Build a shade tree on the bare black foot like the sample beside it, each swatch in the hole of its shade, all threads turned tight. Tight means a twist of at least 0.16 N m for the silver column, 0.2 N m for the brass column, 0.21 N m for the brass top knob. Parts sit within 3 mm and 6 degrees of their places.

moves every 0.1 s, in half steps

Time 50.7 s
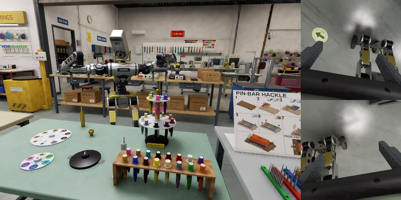C515 R359559567500600500404500474110e308534608 L520556609500600500403500474110e553506673

hold
hold
L501500494497502501500
L505498484490504501500
L508496475486506501500e501504510
L514494466479510499500e498502511
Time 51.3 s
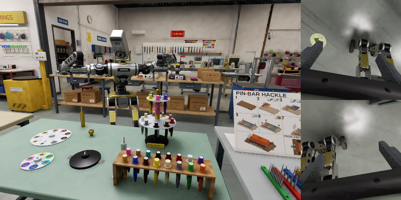C515 R359559567500600500404500474110e308535607 L521556605500600492403498478110e554507674

L516490458473512498500e501508514
L520484449467516496500e502512515
L525478440464520494500e504516516
L529470433459522491500e505520519
L534460429452524487500e502522520
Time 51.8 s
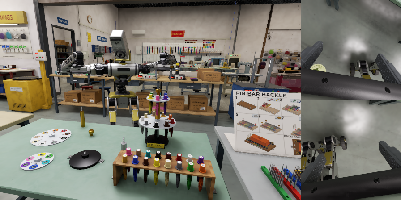C515 R359559567500600500404500474110e308534608 L528550589500591458400498497110e554510678

L538450427449528480500e504524521
L541438424446530474500e506528518
L543426426441530466500e505532515
L540412431438530460500e506536513
L537400438436532452500e505536510
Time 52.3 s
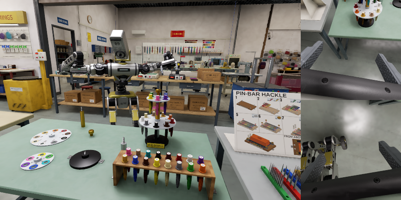C515 R359559567500600500404500474110e308535607 L539529570504554416407533518110e555517683

L534392448435530442500e505536503
L525384459435528434500e506536501
L514378469434524427500e508536495
L503378480432520419500e509536489
L492384493433514415500e510534483
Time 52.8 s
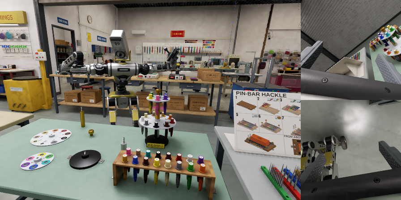C515 R359559567500600500404500474110e308534608 L543497561497493400456589495110e557527682

L481396500432508412500
L468414502434504408500
L453438500436502405500
Re500502500 L436456498437502403500e508522449
L414478499440502403500e508512444
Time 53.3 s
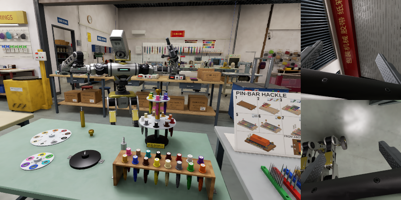C515 R359559567500600500404500474110e308535607 L530479561464451420535572440110e559536671

Re499500502 L398502501439504400500e508508441
L387528501440506398500e502502438
L383550504443510397500e500490442
Re500500500 L386572503445516398500e497480444
Re500502500 L397590503447520398500e494472445
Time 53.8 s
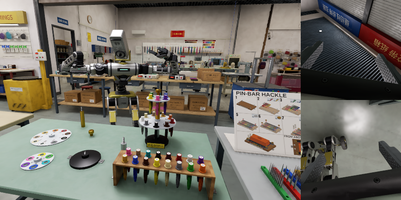C515 R359559567500600500403500474110e308535607 L500492562417474451554479419110e559535655

L416606503449524399500e491466450
Re499496502 L441616504453528401500e487462452
L467620504460532403500e487456457
L492618505468534406500e485454463
L518608504473534409500e483452466
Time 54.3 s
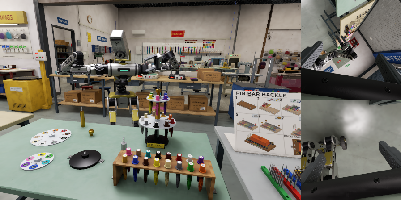C515 R359559567500600500404500474110e308535607 L489523563413543476482427434110e556524643

L542594504481534416500e483452473
L561578507488532420500e483456478
L573560507494528426500e482454484
L579542508497526432500e483458490
L581526509502522438500e482458491
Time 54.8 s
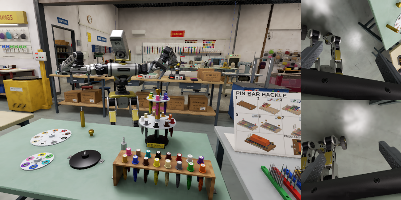C515 R359559567500600500404500474110e308535607 L508540565457590490422457454110e551512637

L577512512505518445500e482462491
L570502512506514452500e484468495
L563496512507510462500e487472499
L552490511507508469500e488476500
L540490511506506475500e491482499
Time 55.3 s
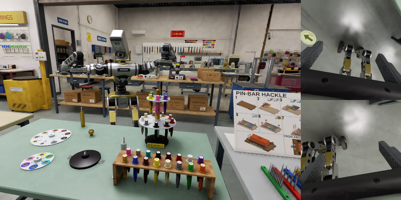C515 R359559567500600500404500474110e308535607 L525540568493600498408493462110e547503636

L528492508504504482500
L516496505503502490500
L504498500
hold
L500500500
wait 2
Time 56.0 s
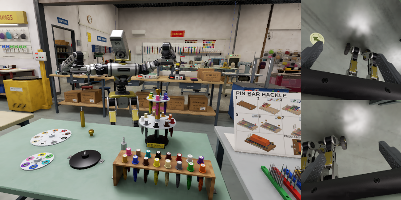C515 R359559567500600500404500474110e308535607 L528539569500600500407500464110e546502636

R503500499
R507502497501500498500
R513504494501500494500e500502496
R520506491503498490500e501502491
R528508489505498489500e507508481
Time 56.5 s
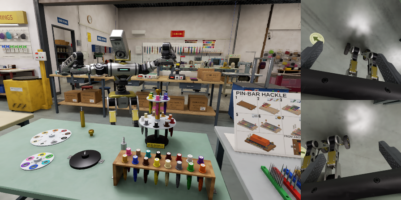C515 R363560565505600502404506473110e309536605 L528539569500600500407500464110e547501636

R537508485506498487500e512512472
R545506483506496487500e515512467
R551504482505496484500e520510463
R556504480507496485500e522506460
R564502480507494488500e529500452
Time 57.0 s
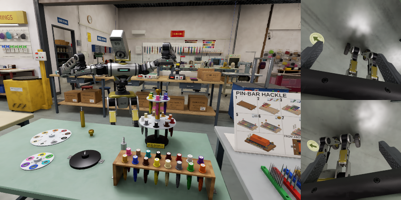C515 R377561560518598508406520470110e314539596 L528539569500600500407500464110e547502636

R568498481506492490500e533492450
R568494481504492493500e535484451
R567492482505494496500e536474452
R566490484503494499500e539466456 Le500498500
R562490484501496503500e540458461
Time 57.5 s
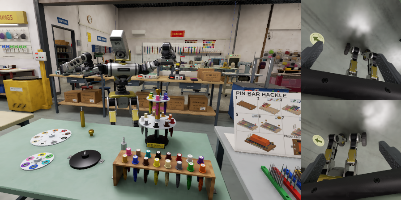C515 R393560556521597514409525466110e324533582 L528539569500600500407500464110e546501636

R555490482499498506500e543452463
R546488481497500510500e541446471
R539486482495502511500e539440479
R530486481493504512500e537442485
R524486480493506512500e533444492
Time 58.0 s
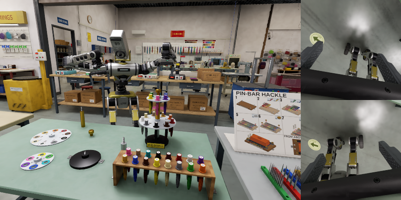C515 R406556550511599510407513466110e336518575 L528539569500600500407500464110e546501636

R517486480491508511500e530446497
R510484480491508511500e524450503
R504486482491508511500e523456505
R501488482492506509500e517464506
R501490487494506506500e513472506
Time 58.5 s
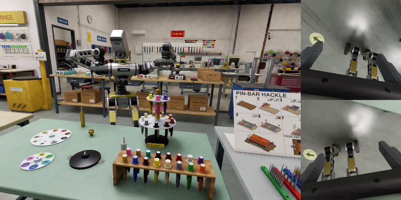C515 R408552545501600502404502472110e343505575 L528539569500600500407500464110e546501636

R501492491495504504500e509480505
R500496496
hold
hold
R518476490 L504476486499492497500
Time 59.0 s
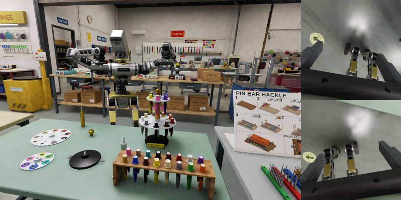C515 R409551544500600500404500473110e344503576 L529539568500600500407500463110e546501636

R537452478 L508454472499486497500
R543446475 L509448466500484500500
R539454479 L509456470500486500500
R522472487 L503474483500492500500
R507490497
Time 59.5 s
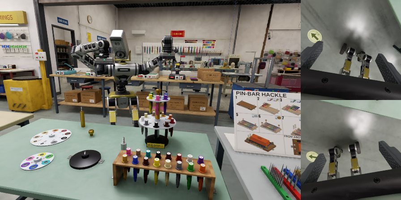C515 R417540538500600500404500473110e355498573 L530528562500600500412500452110e540497629

hold
L500500500
B500500501
B500500508
B500500520
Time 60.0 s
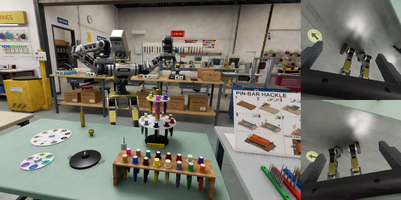C515 R419540538500600500404500472110e356498572 L532528563500600500413500451110e540497630

B500500535
R503500499 L503502502 B500500548
B500500558
R502500501 L502500501 B500500565
R502500501 B500500570
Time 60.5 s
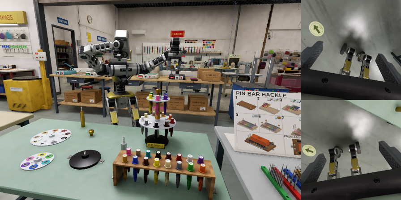C515 R445540539500600500412500452110e374498560 L550528587500600500425500434110e544497652

L501500503500498500500 B500500572
B500500570
L500500500 B500500564
B500500556
B500500546
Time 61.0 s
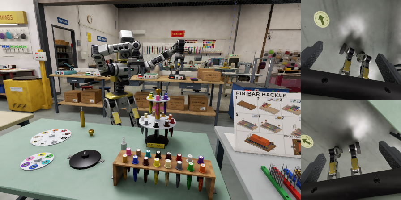C515 R475540547500600500426500432110e402498550 L564528619500600500444500417110e542497682

R498500499 B500500533
L499498497 B500500519
L498498496 B502500509
R497500498 L498500496500502500500 B510500513
B522500527
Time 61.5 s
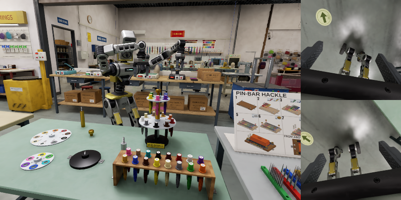C515 R484539549500600500432500427110e412498547 L568527627501600500450500414110e541497689

R505502499500500500500 L504504500500500500500 B534501544
L506504501 B544503557
R503502502 B549503564
B550503566
R502500501 B548503563
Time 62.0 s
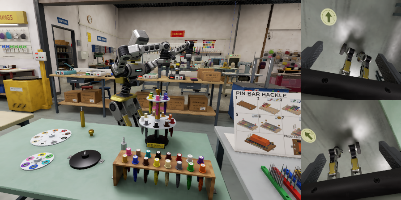C515 R528540549500600500450500414110e454498531 L593528644501600500471500404110e551497698

B542502555
R499500502 B532501543
B520501528
R494498499 B508501511
L497498498 B503500497
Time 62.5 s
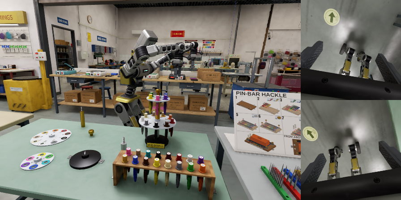C515 R550540553500600500460500408110e484498526 L603528655500600500482500402110e556497705

R497498498 B505500488
B511500481
B517500473
R501500498 B522499466
L500500496 B526499459
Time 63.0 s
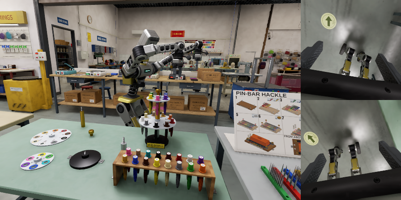C515 R548539541500600500451500413110e481498522 L611528637501600500472500404110e568497694

R499500497500502500500 B530498453
B534498447
R498502499 B538498441
B541498435
B543497431
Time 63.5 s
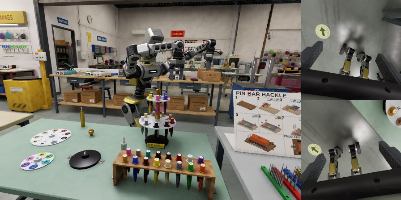C515 R541540513500600500432500426110e472498510 L625528593500600500451500413110e594497660

B545497427
B547497424
L499500497 B549497421
B550496420
B551496419
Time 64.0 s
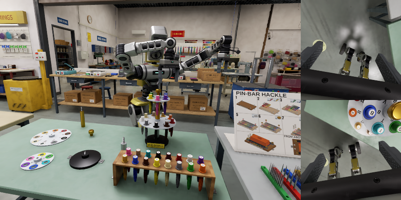C515 R524540481500600500414500450110e456498499 L627528532500600500428500431110e617497606

R498500499 B551496418
B551496418
B550496420
B549496422
B547497425
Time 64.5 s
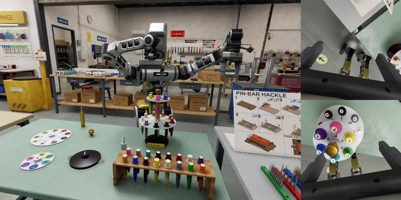C515 R496540454500600500402500479110e437498492 L610528471500600500410500456110e623497544

B545497428
B542497432
B539498437
L501498503 B536498442
B532498448
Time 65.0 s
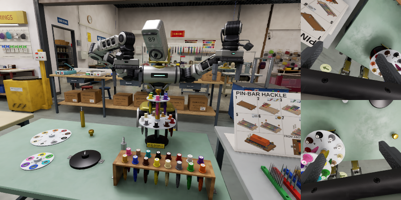C515 R471540441500600500400500501110e420498491 L586528432500600500403500478110e613497495

B528499454
B524500461
L502500501 B520500468
R503500499 B516499475
B511499483
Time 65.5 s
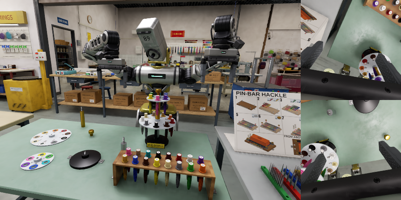C515 R453540435500600500401500516110e411498492 L566528410500600500400500492110e603497469

L503500502 B506500491
R503498502
hold
hold
R498500499
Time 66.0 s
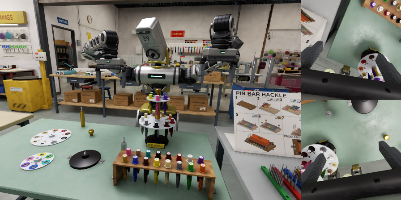C515 R453540435500600500401500517110e411498492 L565528409500600500400500493110e602497466

hold
hold
hold
R506520490
R515544479500500500492
R524568468
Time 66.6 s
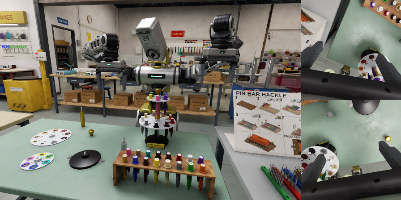C515 R454544433500600500401500517110e411500490 L565528409500600499400500493110e602497466

R528584461500500500464
R531594456
R533596454500500500460e533536457
R534596455500500500460e537538459
R533594457498500499474e538542460
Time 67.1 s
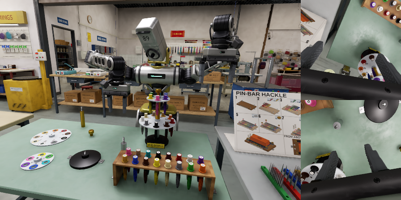C515 R463569421500600501401500517052e420510478 L565528409500600499400500493110e602497466

R530590458
R528580461
R523564470
R515544479
R506520490
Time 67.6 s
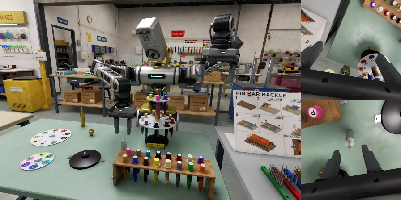C515 R470589412500600500401500517044e429521470 L565528409500600499400500493110e602497466

hold
R500500500
hold
R500504500
R500524500
R500548500
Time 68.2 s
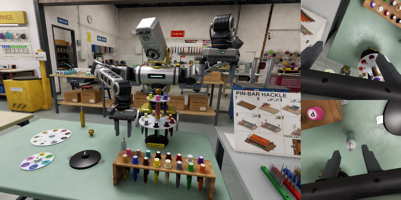C515 R470592411500600500401500517044e430523470 L565528409500600499400500493110e602497466

R500566500
R500570500
R500558500
R500542500
R500522500
